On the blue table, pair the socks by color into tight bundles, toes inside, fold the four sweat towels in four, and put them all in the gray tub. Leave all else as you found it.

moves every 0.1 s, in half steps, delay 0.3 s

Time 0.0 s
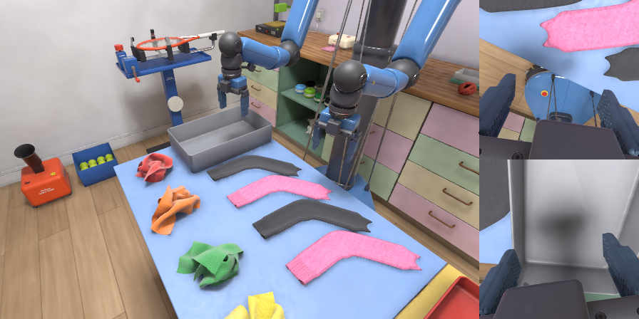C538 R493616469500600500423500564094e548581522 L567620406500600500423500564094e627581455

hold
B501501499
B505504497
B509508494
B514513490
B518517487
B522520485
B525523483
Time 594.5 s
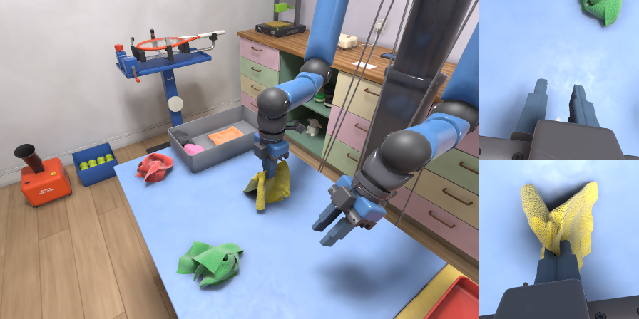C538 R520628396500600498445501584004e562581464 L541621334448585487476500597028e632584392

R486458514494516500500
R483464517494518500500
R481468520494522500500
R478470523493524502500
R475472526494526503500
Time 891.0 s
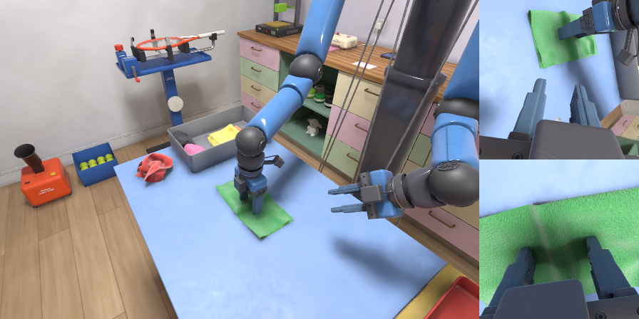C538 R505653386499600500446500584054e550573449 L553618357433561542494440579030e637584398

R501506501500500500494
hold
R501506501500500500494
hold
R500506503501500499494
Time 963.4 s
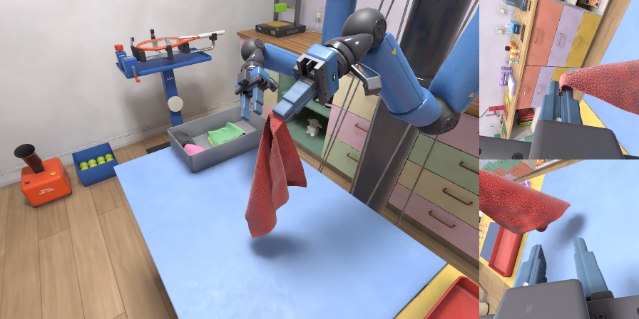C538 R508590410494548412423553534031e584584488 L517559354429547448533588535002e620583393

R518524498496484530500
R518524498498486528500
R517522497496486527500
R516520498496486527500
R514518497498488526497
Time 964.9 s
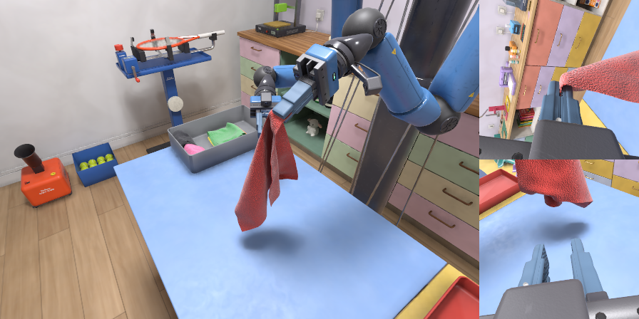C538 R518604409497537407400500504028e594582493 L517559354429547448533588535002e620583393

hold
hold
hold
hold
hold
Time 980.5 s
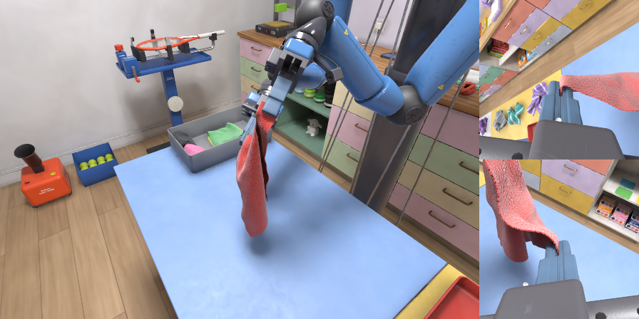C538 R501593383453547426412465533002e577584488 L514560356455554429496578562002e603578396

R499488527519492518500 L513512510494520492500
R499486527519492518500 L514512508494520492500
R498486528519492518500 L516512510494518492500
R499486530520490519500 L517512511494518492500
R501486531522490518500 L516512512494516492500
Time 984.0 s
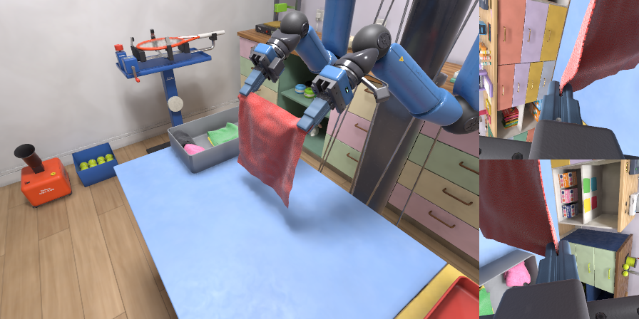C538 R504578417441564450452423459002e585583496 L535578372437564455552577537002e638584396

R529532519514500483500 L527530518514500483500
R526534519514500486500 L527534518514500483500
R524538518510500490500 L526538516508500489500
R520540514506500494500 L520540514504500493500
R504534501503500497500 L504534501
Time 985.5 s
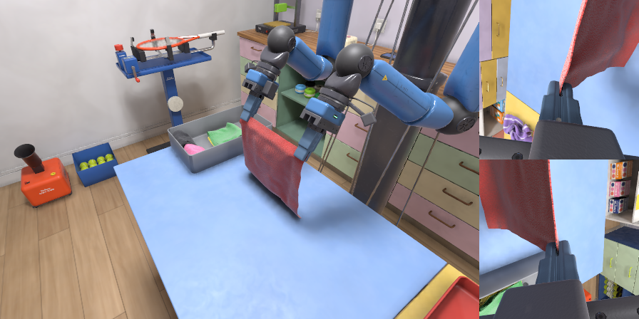C538 R501596416457583464436444447002e576584486 L532597370455583467568555549002e628584395

hold
hold
R501498501
hold
hold
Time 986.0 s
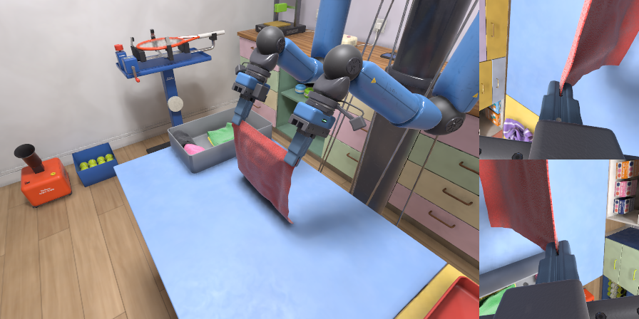C538 R497597413459585466435447445002e572584482 L528597367457585469569553550002e624583394

hold
hold
R493508496501500499500 L494510494501500499500
R487518490503500497500 L487518490503500497500
R480524486504500496500 L481524488504500496500
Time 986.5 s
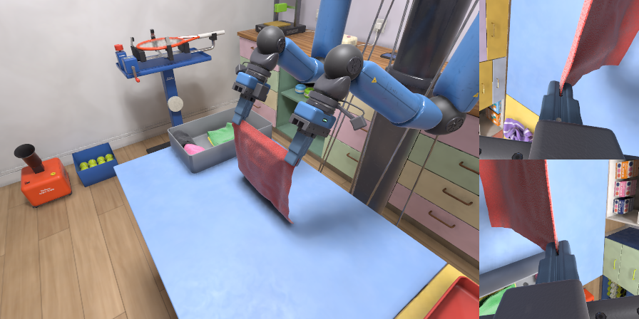C538 R497597413459585466435447445002e572584482 L528597367457585469569553550002e624583394

R476528485506500494500 L477528483504500493500
R474530484506500494500 L474530481504500493500
R474532484506500494500 L473532482506500494500
R474532484506500494500 L474530484506500494500
R474532484506500494500 L477530483503500494500
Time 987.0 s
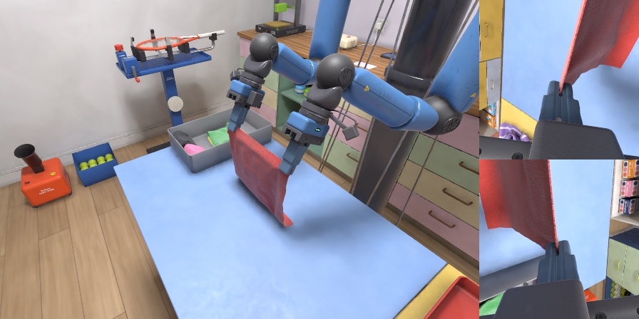C538 R491604409463588469433452443002e567584477 L523604363461588472571548552002e618583393

R476530485504500496500 L477532483503500494500
R476530485504500496500 L476532485504500496500
R474534484504500496500 L474532484504500496500
R473536482503500494500 L474534481503500494500
R473536482503500494500 L474536481503500494500
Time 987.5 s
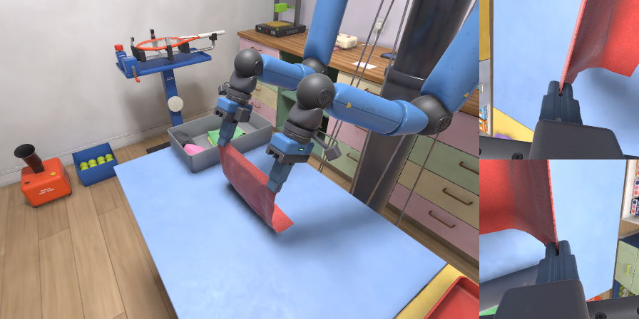C538 R484613404468591473431458441002e560582472 L515613358466591476573542553002e611581390

R474534484504502496500 L474534484504500496500
R477532483504502496500 L476532485504500496500
R480528486504500496500 L480530486504500496500
R483522489 L484524488503500497500
R486518492501500499500 L487516490501500499500
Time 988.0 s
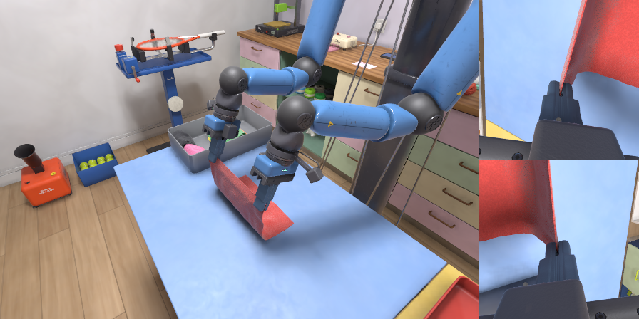C538 R477623399472593477428464440002e553579465 L508623353470593479575536555002e602577387

R493510496501500499500 L493510496
hold
hold
hold
hold
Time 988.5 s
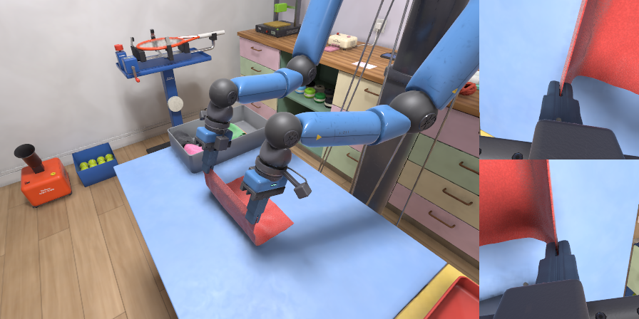C538 R474627397474594478428466440002e549577463 L505627351472594480576534555002e598576385

R509502505499500501500 L509502505499500501500
R517506511496500504500 L516504510497502503500
R523508517496502507500 L520506514494502506500
R527508518496502507500 L523508517493500507500
R529510519493500507500 L527510518493502507500
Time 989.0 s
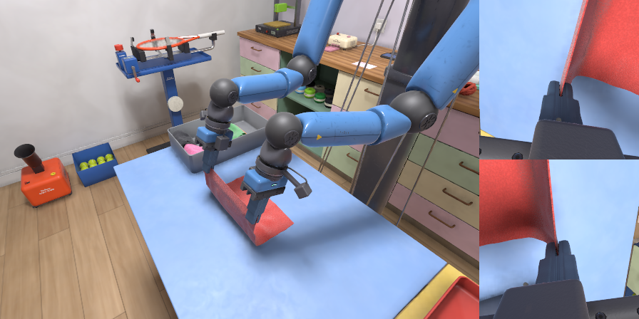C538 R475628398473593477428464440002e552579465 L506628352471593480576535555002e601577386

R529512519492500509500 L527512518495502509500
R527514521493502510500 L526514516495500509500
R529516519493502510500 L526514516493500510500
R529518519492502509500 L527518518492502511500
R530520521492502511500 L529520519492500511500
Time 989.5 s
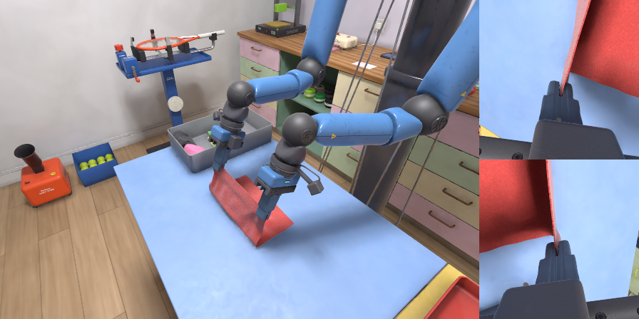C538 R483631403465589472431455443002e563583474 L513631357464590475573544552002e613581391

R530522521492500511500 L529522519492500511500
R529524519492500511500 L529524519492500511500
R527524518490502510500 L527524518492500511500
R524524518490502510500 L523524517492500511500
R522524515493500510500 L522526515493500510500
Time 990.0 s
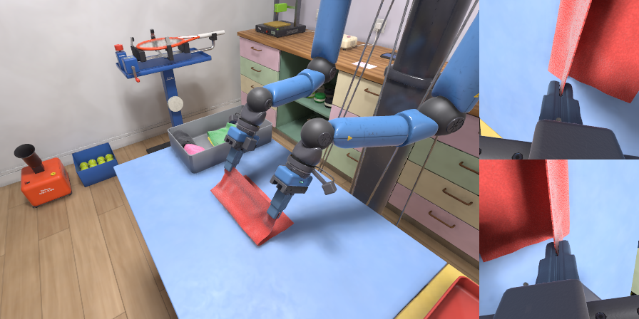C538 R491636409456583466435444448002e575584485 L521636362455583468568555547002e627584394

R522526515493500510500 L522526515495500509500
R520526514492500509500 L520526514495500509500
R520526514493500507500 L519526512495500509500
R517522511496500507500 L516520510495502509500
R513516507497500506500 L514516508
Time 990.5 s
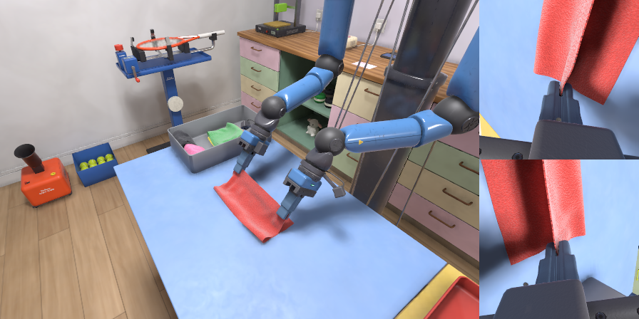C538 R498644414448575459441434454002e583584493 L527644367447576462562565543002e637584396

R509508505 L507510504497500503500
hold
L500500500500500500500
R499500499
hold
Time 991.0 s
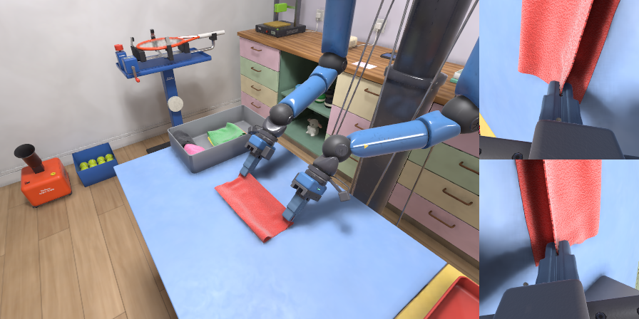C538 R501648416445572458443431455002e586583496 L530648368443572460559570541002e641584396

hold
R500502500499500501500 L500502500
R500506500497500503500 L500504500499498501500
R500506500497500503500 L500506500499498504500
R500506500497500503500 L501506501
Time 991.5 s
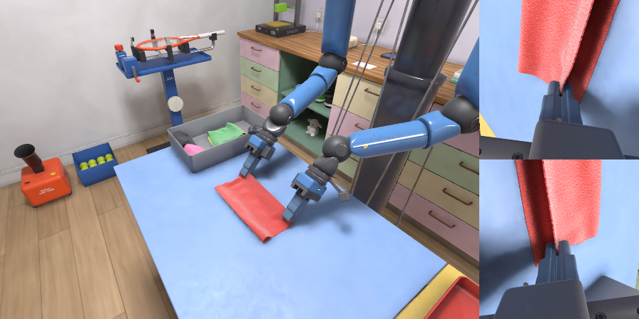C538 R501648416445572458443431455002e586583496 L530648368443572460559569541002e640584396

L501504501
hold
hold
R500500500500500500512 L500500500500500500512
hold
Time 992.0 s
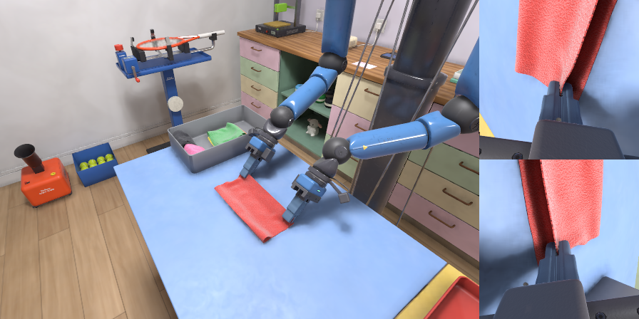C538 R501649416444570456445429457002e586583496 L530649369442571460558570541002e641584396

hold
hold
L500498500
hold
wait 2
R506494506 L508498497
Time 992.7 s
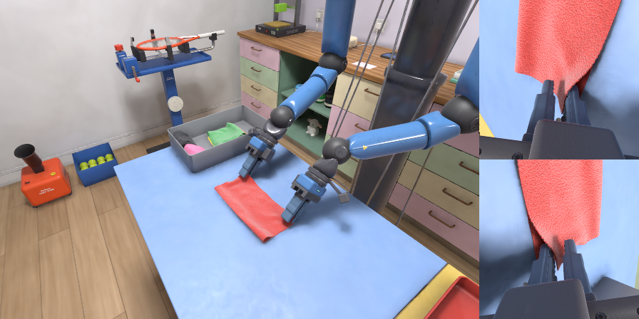C538 R501649416444570456445429457014e586583496 L530649369442571460558570541014e640584396

R510490513501500499500 L515494495
R514486517 L520492494
R519484518500500497500 L524490492
R517482517501502496500 L525488491497502500500
R513480512504502496503 L524488490497500500503
R509476508501504493500 L525482488503500500500
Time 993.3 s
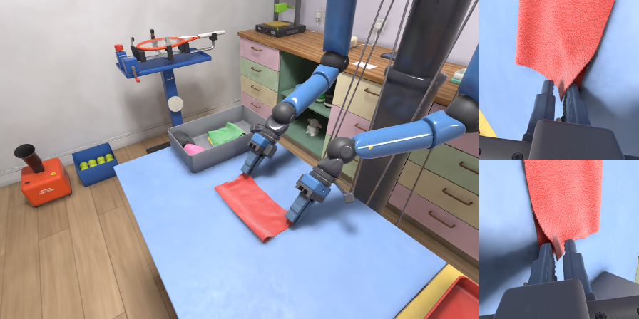C538 R504646419445572457443430456014e589582500 L535647367442571460558570541014e645584397

R506472506498508490507 L525474485507500501504
R503466503497516483500 L527466484510498501500
R504462501497520477504 L527458484513498501500
R504464501497520477500 L525458485514498503500
R501470501497516483500 L520466488511498503500
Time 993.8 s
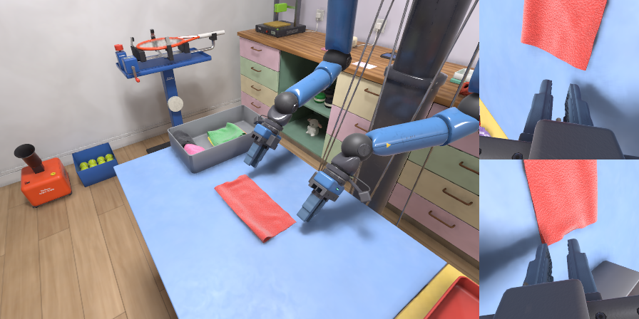C538 R506639421449576461434436461021e591582501 L542641364442572462558569544018e653583399

R500482500498508490500 L510482493
L503494497500498500503
L499500499500498500500
hold
L500500500
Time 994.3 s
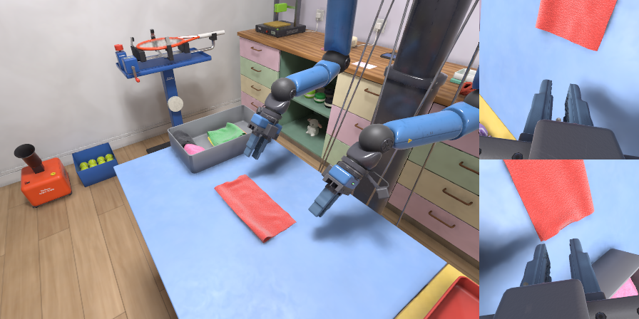C538 R507633421455582464422445470025e589582499 L546634361442574467556566550018e657582402

hold
hold
hold
R500498494499508496504 L503496497504500501500
R498494487498516490508 L507490496509498503500
R498492482498520487500 L508486494511496503500
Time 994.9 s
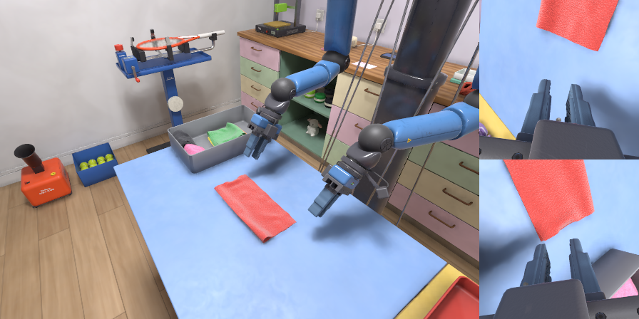C538 R507633421455582465422445470025e589582499 L546634361441574467556566550021e657582402

R500490477498520487512 L508486491513496504500
R500488477497522486500 L508484491514496505500
R500488475497526483504 L510482493514496505503
R500488475498528482500 L510480493516496507500
R499488472498528482503 L508480491517496505500
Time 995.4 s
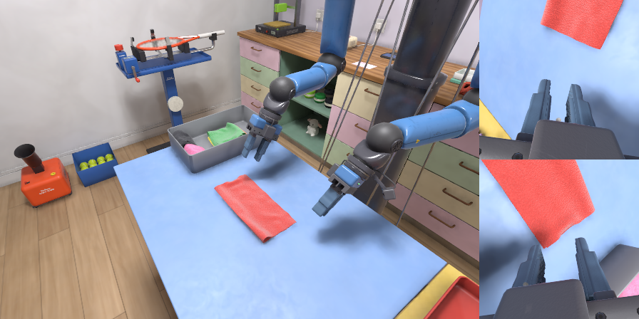C538 R506631416459586471412454487037e583584494 L548631359440575474552562559021e657581405

R499490472497528483500 L510482493517496505500
R499490472495528482504 L510482493519494507500
R499492472497528480500 L510484493519494507500
R501494473498528482504 L507486493517496505500
R500496475498528484500 L506488494518496504500
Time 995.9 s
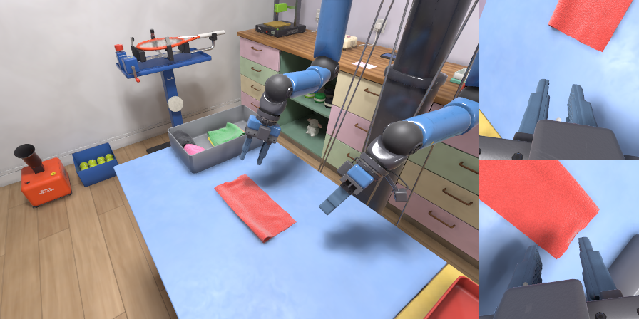C538 R506628408469593479405472516048e574584484 L551625357436575484544553572024e657581409

R498500473500528486503 L506490497518496504503
R499504472503528486500 L506490497521494504500
R498506470503530486503 L504490496523494502500
R498508470503530486500 L503490497524494501500
R499510469504532484503 L504492499526494502500
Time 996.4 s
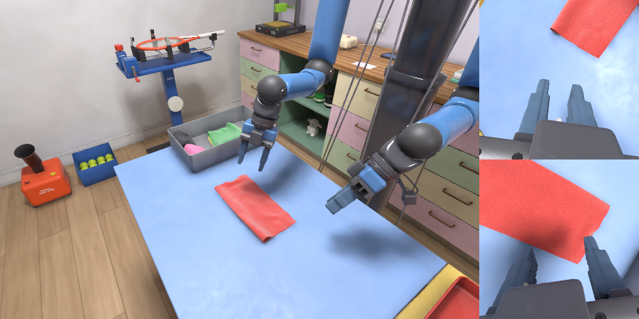C538 R506628400478597487410485542058e566583473 L553622356433574496539540583027e653581411

R498512468504532484500 L504492499527494504500
R498512468503530486503 L503492497526494502500
R499512469504530487500 L503494497526494502500
R499512472504528487503 L504494499524494504503
R500512475503526489500 L503494500520496502500
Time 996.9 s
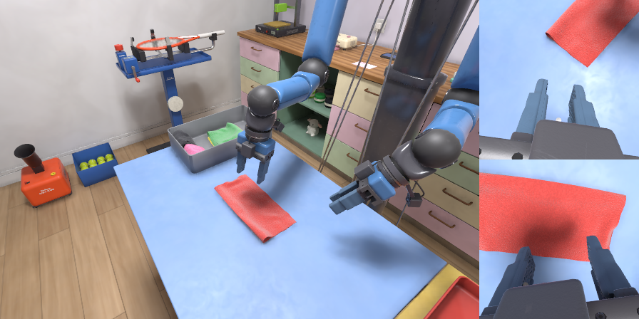C538 R506631391489599496426495567064e558579461 L554620355431572510533519593027e648582409

R500512477501524490503 L503494500518496501500
R500510480501520490500 L501496499517496503500
R498506484501514493500 L501496499513496501500
R498502493501508496500 L501496499508498500500
R501500499 L500498500503500500500
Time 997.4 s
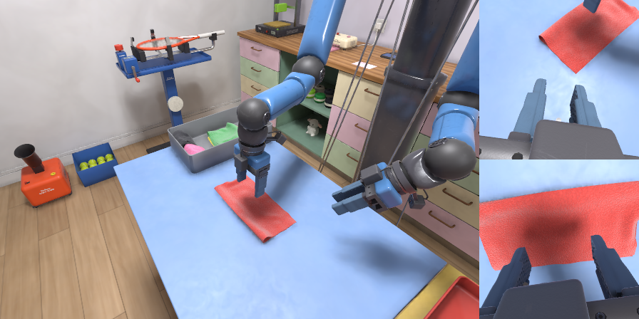C538 R505634385498600500442499581070e552574451 L554619355429568519529503596030e644583407

hold
L501500501
R500500500
R500514500
R500526500
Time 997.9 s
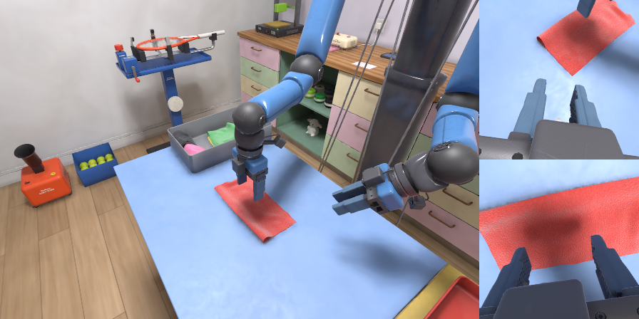C538 R505635384500600500445500583070e551573450 L555618355429567521528500596030e644583407

R500536500
R503540500499498501500
R503540500
R501540501
R501536501
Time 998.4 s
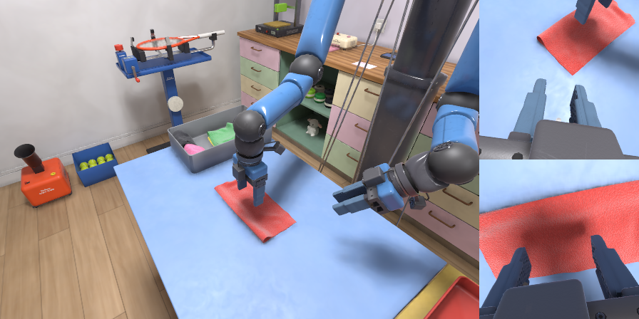C538 R506644384500600500444500583070e551573449 L554618355429567521528500596030e644583407

R501530501
R500516500
R500504500
hold
hold
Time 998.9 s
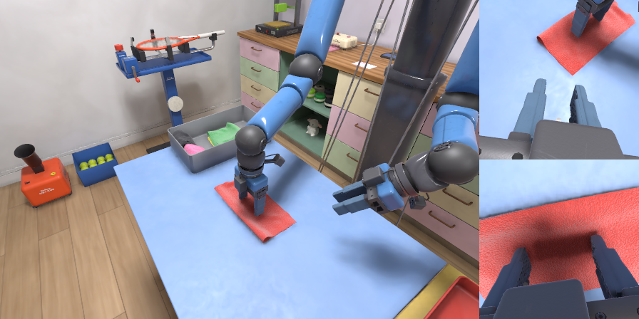C538 R506651384500600500444500583070e550572448 L555618355429567521528500596030e644583407

R500502500
R500504500
R500504500
R500504500
R500504500
R500504500
hold
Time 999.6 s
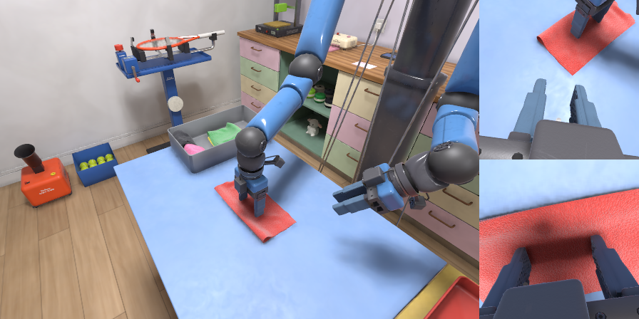C538 R506652384500600500444500583070e550572448 L555618355429567521528500596030e644583407

R500502500
R500504500
R500504500
R500506500500500500494
hold
R501506501500500500490
R500506500500500500490
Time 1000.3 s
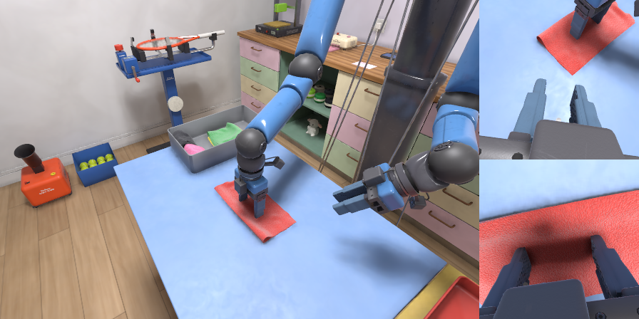C538 R506653384500600500444500583070e549572447 L555618355429567521528500596030e644583407

R500506500500500500490
R501506501500500500492
R501506501500500500490
R501508501500500500490
R501506501
R501506501500500500490
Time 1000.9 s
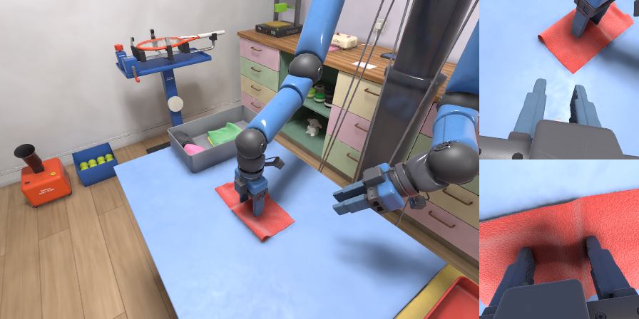C538 R506653384499600500444500583060e549572447 L555618355429567521528500596030e644583407

R501506501500500500490
R501506501500500500490
hold
R501508501500500500490
R500506503501500499490
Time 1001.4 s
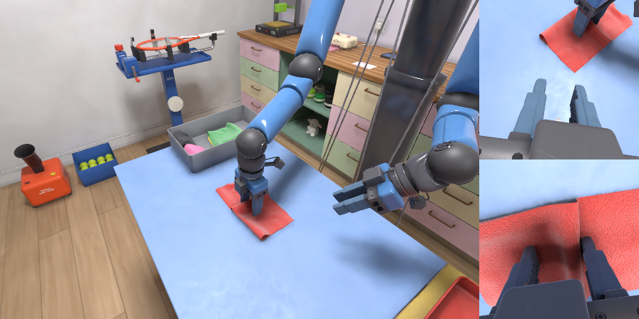C538 R506653384499600499444500583041e550572448 L555618355429567521528500596030e644583407

R500506503501500499490
R501506501500500500490
R501508501500500500490
R501508501500500500490
R501506501500500500490
